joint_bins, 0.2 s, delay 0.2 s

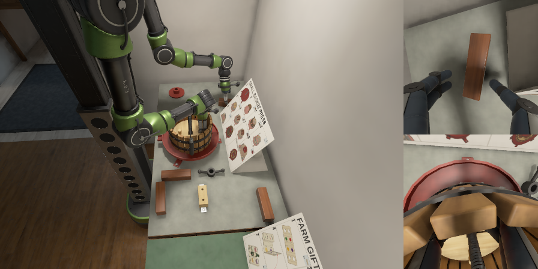R joints -39 -12 95 30 -68 116, 297 3 111, -3 -13 -99, 10 -99 13, 6, tips 0 -11 143, 12 12 145, -12 13 146. L joints 13 2 74 26 -80 56, 484 288 74, 22 23 -95, -19 -94 -27, 68, tips 0 43 145, 12 -42 147, -12 -42 147. Torso joints 816. Base. Camera 235 -713 950, 6 63 -78, 100 -8 1

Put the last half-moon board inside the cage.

128 128 130 128 126 129 22 128 123 129 128 133 129 128 133 129 128 132 112 129 139 122 107 128 125 128 128 131 128 128 131 128 128 128 128 128
